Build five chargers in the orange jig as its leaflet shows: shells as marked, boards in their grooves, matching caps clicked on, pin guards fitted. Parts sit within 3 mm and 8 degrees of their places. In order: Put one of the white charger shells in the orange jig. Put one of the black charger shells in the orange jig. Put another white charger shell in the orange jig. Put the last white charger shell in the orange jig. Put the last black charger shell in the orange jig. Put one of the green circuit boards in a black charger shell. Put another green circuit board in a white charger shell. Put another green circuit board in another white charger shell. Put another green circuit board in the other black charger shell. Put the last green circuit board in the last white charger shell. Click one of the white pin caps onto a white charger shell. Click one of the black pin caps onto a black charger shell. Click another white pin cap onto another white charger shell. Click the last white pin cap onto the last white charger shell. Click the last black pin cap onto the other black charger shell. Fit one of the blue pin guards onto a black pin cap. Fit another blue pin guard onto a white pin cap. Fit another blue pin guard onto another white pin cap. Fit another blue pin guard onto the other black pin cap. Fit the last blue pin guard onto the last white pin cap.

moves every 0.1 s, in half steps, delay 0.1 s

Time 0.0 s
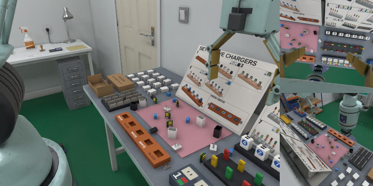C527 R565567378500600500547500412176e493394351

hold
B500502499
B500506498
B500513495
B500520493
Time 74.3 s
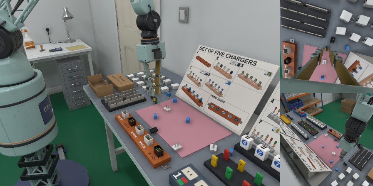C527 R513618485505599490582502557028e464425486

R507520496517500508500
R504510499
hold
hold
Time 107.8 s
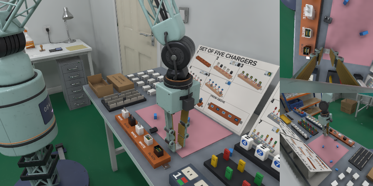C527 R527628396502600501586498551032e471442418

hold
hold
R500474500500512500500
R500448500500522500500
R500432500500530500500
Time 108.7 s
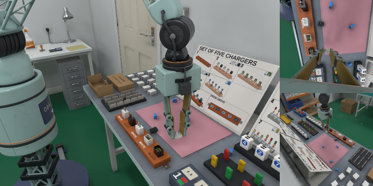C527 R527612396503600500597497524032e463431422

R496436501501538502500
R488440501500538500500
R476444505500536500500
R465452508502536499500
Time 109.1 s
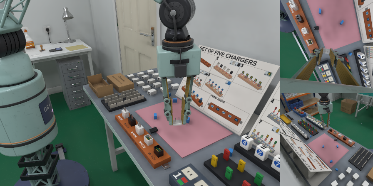C527 R526599397503600499600497496032e455422425

R453460510502536501500
R445474512501538502500
R441486513501538504500
R439502513501536504500
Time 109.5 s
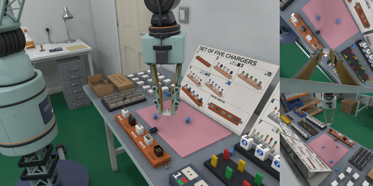C527 R517590398504600498595496469032e445413428

R441516511501536504500
R453534510501536502500
R465548508501538502500
R478558504501538502500
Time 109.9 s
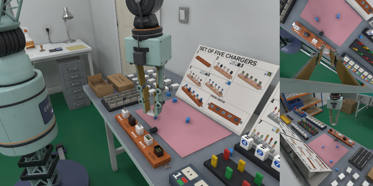C527 R505593401503600498583496444032e442411428

R488562501501536502500
R498564501498536501500
R500564500498536499500
R500558500498532499500
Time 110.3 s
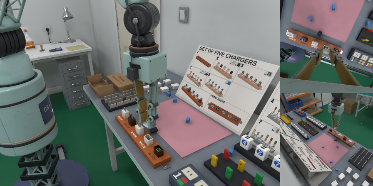C527 R502606401501600498564498423032e449418425

R500550500499526498500
R499530502499514498500
hold
R498498501500500500500
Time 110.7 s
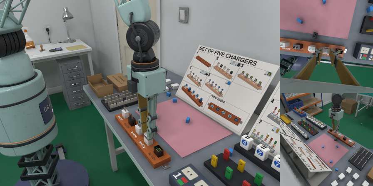C527 R502617401501600497548497412032e456424422

hold
hold
R500502500502500501500
R500506500504500501500
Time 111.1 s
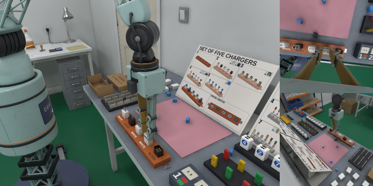C527 R502617401501600497548497412032e456424422

R500512500
R500512500
R500508500
hold
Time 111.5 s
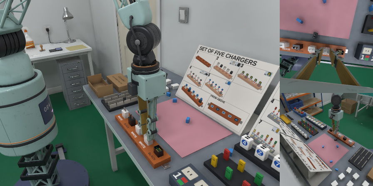C527 R502618401500600499548499412032e458426421

hold
R500512500
R500520500
R500520500
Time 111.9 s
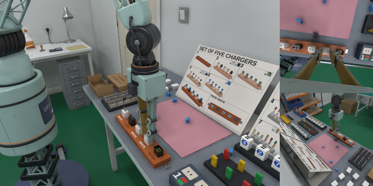C527 R502619401501600499548499412032e458426421

hold
hold
R500504500
R500492500
R500490500
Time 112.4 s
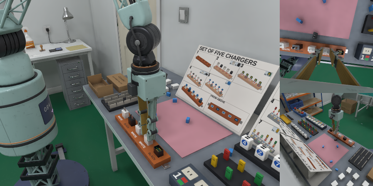C527 R502619401500600499548499412032e458426421

hold
hold
hold
R500506500
R500510500500500500511
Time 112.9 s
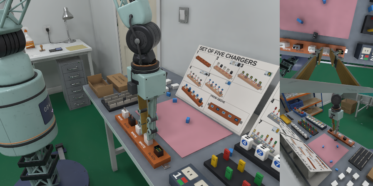C527 R502617401500600499548499412032e457425421

R500508500
hold
hold
hold
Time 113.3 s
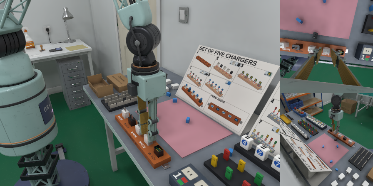C527 R502619401500600499548499412043e458426421

hold
R501462504506504498500
R504430513512510497494
R509432545515516494500
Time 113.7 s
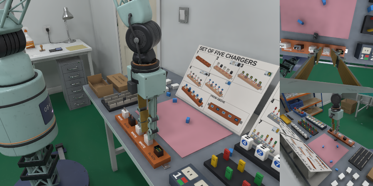C527 R502614402501600501546500411043e456424421

R519468574516516491500
R517504572514514490500
R510524555509512489500
R511540545505510490500
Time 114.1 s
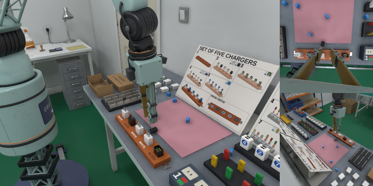C527 R504609415508599509536505407037e450418426

R507538538504510491500
R502532522504508493500
R501530510502504493500
R502530506500504494500
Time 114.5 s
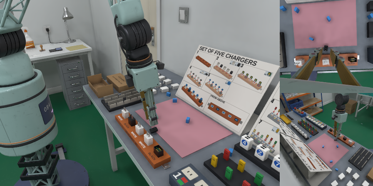C527 R505617422514599510530505405037e456422427

R501528504501504496500
R501518502
hold
R500500500499500498500
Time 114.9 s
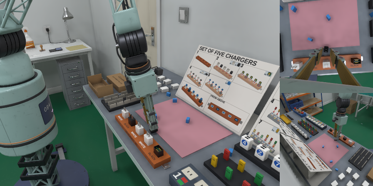C527 R505622422516598510528505404037e459426426

hold
hold
R501516504
R504532505499498498500
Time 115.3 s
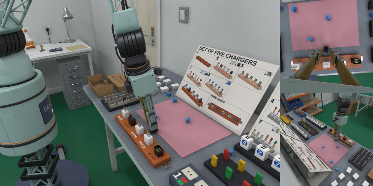C527 R506622422517598509528504404037e459426426

R507536504
R503524503
R502510501
hold
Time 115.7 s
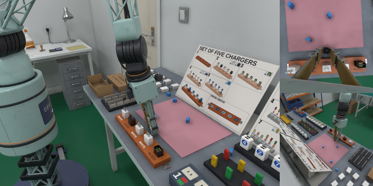C527 R506629423518598509529504404037e464431425

R502500499
R502500499500500500463
R500500500
hold
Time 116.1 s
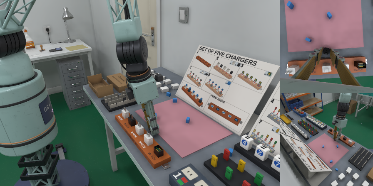C527 R507629423518598509529504404037e465431425

hold
hold
hold
hold
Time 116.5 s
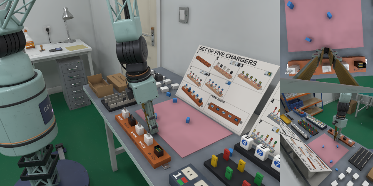C527 R506629423518598509529504404022e464431425

hold
R501482502501508502500
R501466502501516502500
R498458501501520502500
R501462498501520502500
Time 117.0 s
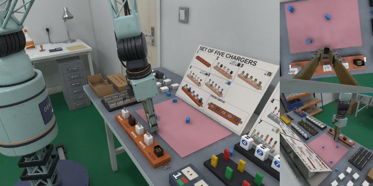C527 R506625423518598509523504403022e462428427

R497468497501522504500
R499468496501524504500
R502470491499524504500
R500468487499524502500
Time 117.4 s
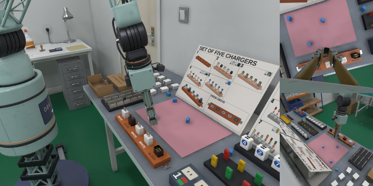C527 R507617423517598506507505400022e456422430

R501470483499526502500
R499470475499528502500
R501474466499532502500
R500480458499534502500
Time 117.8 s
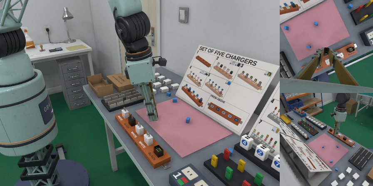C527 R507610419517599503488505401022e451417431

R503484453499536504500
R504490449500536506500
R503494447498536509500
R503498445498538509500
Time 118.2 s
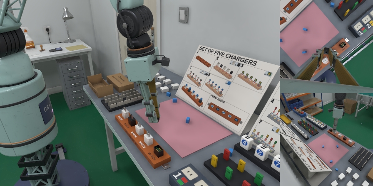C527 R508606409514599499462505407022e449416428

R505498444500538508500
R504502443502538506500
R502508443502538506500
R503516447502540506500
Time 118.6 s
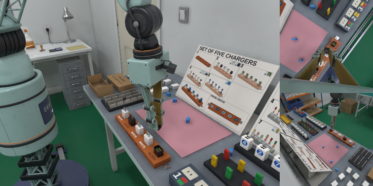C527 R509606397507600498438503422022e450419422

R506528455502540508500
R504538463502536506500
R503544476501530504500
R499540488501524502500
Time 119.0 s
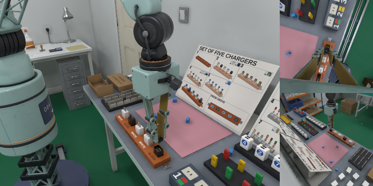C527 R510611387501600500418501443022e454426415

R501524496
R500506500498504501500
hold
hold
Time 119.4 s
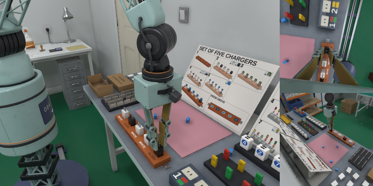C527 R510617386500600500412500452022e458430412

R501502502
R501504502
R501508502
R500512500
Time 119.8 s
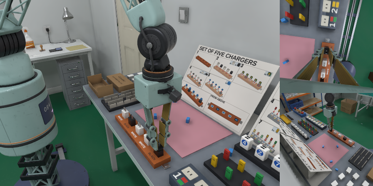C527 R510617386500600500412500453022e458430412

hold
hold
R500512500
R500518500
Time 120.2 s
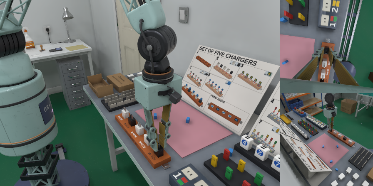C527 R510618386500600500412500453022e459431412

R500520500
hold
hold
R500504500
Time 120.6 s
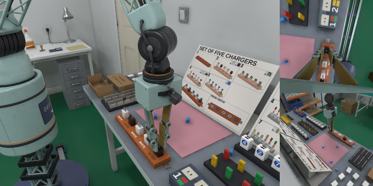C527 R510619386499600500412499453022e459431412

R500492500
R500490500
hold
hold
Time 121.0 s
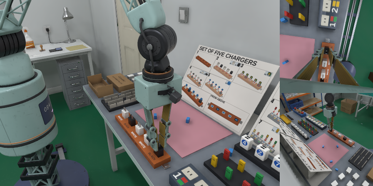C527 R510618386500600500412500453022e458430412

hold
R500504500
R500508500500500500511
hold
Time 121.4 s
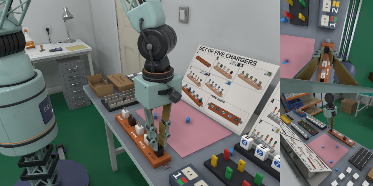C527 R510618386500600500412500453022e458431412

R500502500
hold
hold
hold
R504464505
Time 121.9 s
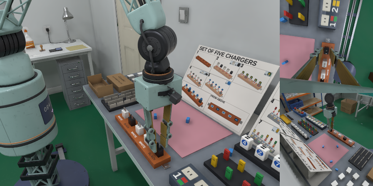C527 R510619386500600500412500453033e459431412

R513432515500498500503
R529430542500488500500
R548464565500478500500
R559498583501474502500
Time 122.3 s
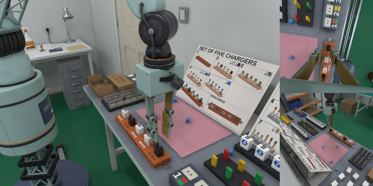C527 R513608390501600500414500449036e454424418

R562518586501470502500
R564530585502470499500
R562530586502470499500
R562528586503470497500
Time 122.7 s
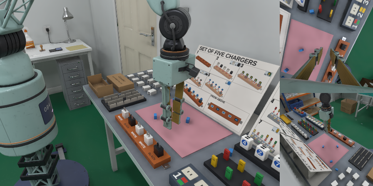C527 R526610408499600499426498433036e463428429

R565530587503470497500
R560530585503470497500
R559532583501470498500
R549536567501476498500
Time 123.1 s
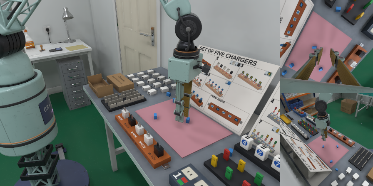C527 R539616426499600499443499418036e473435441

R537536550503486495500
R520524525503494495500
R507508508503498497500
hold
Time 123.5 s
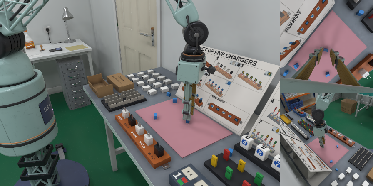C527 R547623438499600499454498411036e480442448

hold
R498512501501502498500
R498522499499504498500
R499526498
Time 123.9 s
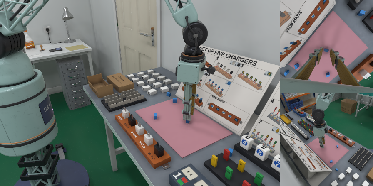C527 R547624438500600500454500411036e480442447

R500518500
R500508500
hold
R500500500
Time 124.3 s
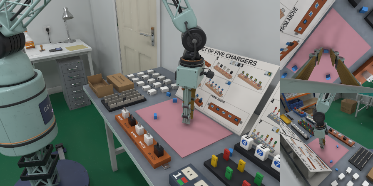C527 R546628438500600500453500412036e481445447

R500500500500500500464
hold
hold
hold
hold
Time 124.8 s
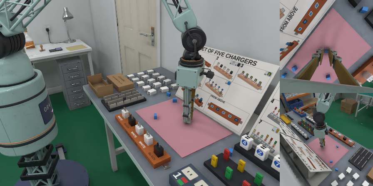C527 R546628438500600500453500412022e481445447

hold
hold
hold
R500462500500490500500
R500424500500480500500
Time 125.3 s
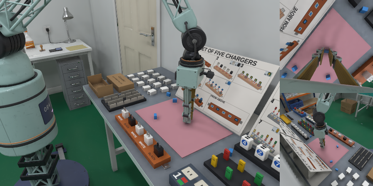C527 R546627438500600500453500412021e481445447

R494396495501472502500
R492398486501466502500
R472414462501464504500
R455438438501464502500
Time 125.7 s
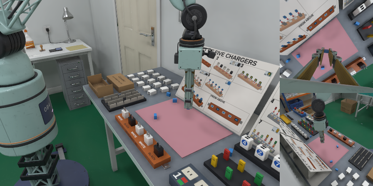C527 R545606436501600499474500403021e471432448

R444474421501462502500
R435496413501462502500
R434510409499464502500
R434512409499464502500
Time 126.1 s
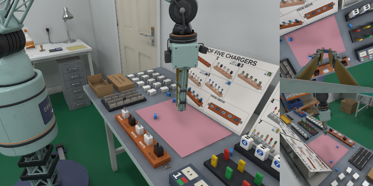C527 R533601418502600501502501400021e461424438

R434512409497464503500
R432512409497464503500
R435514411496464501500
R438520416496466501500
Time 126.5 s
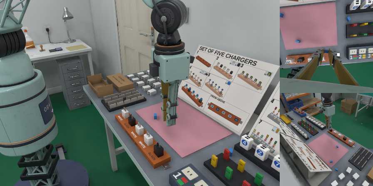C527 R519604399501600501530501405021e456423425

R452530435497472503500
R469538457497480503500
R486528481497488503500
R496510495
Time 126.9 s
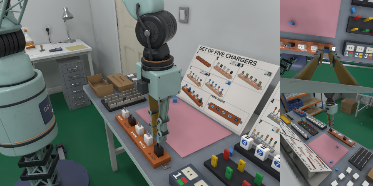C527 R510610386501600501547501412021e453425414

R501498502498500501500
hold
hold
R500504500
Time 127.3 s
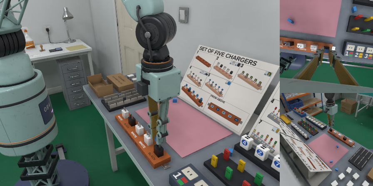C527 R510610386500600500548500412021e454426414

R500508500
R500512500
R500512500
hold
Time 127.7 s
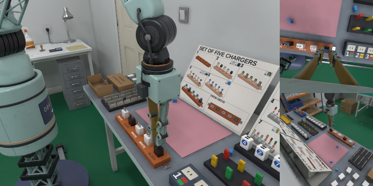C527 R510612386500600501548500412021e455427413

hold
hold
hold
R500514500
R500524500
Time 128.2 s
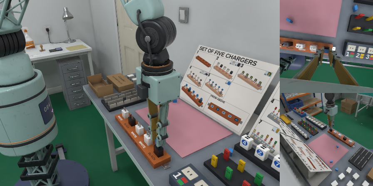C527 R510613386500600501548500412021e455427413

R502520499
R500506500
hold
hold
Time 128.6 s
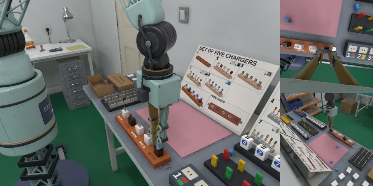C527 R510616386500600500548500412021e457429412

R500504500500500500511
hold
hold
hold
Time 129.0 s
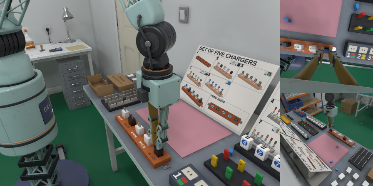C527 R510616386501600500548500412025e457429412

hold
hold
hold
hold
R515466500
